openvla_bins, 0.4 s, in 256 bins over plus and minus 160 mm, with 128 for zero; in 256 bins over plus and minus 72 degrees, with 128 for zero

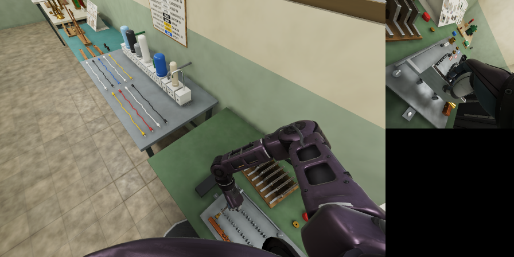R 159 309 629, -11 70 70, 70 56 -45, 5, tips 14 32 103, 18 49 104, 2 49 103, -9 34 55, -18 32 50. Base. Camera 793, 0 -59 -81

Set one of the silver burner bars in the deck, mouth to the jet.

128 133 133 128 128 129 0 128 128 128 128 128 128 128 128 128 128 128 128 128 128 128 128 128 128
